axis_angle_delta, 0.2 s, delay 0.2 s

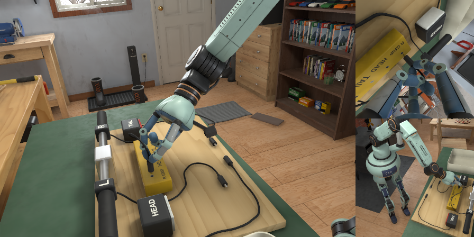R 621 312 104, 35 70 -62, 26 57 78, 14, tips 0 28 100, 8 0 143, -8 -1 142. Base. Camera 383 753 440, 32 -84 -45, -95 -31 -8

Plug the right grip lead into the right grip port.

position: 0.0 0.0 -0.8; rotation: -0.99 0.12 -0.05 0.5; gripper: 1.2; index: -1.5 -0.1 -0.8; middle: 1.5 -0.1 -0.8
base: 0.0 0.0 0.0
